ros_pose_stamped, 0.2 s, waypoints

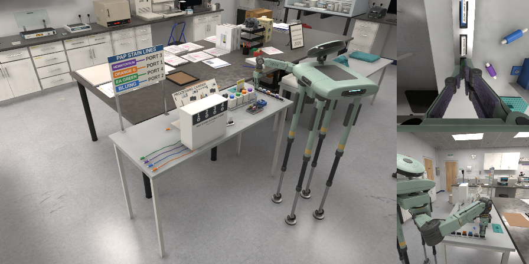R 679 235 935, 0 0 -100, -49 87 0, 6. Base. Camera -1585 1237 2023, 82 -16 -55, -20 -98 -1
pose: {position: {x: 0.6790, y: 0.2345, z: 0.9348}, orientation: {x: 0.256, y: -0.967, z: -0.001, w: 0.002}}
gripper: {position: 0.0056}
base: {forward: 0.0000, left: 0.0000, turn_left: 0.000}

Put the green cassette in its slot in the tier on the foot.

pose: {position: {x: 0.6790, y: 0.2345, z: 0.9428}, orientation: {x: 0.256, y: -0.967, z: -0.001, w: 0.002}}
gripper: {position: 0.0000}
base: {forward: -0.0003, left: 0.0000, turn_left: 0.000}
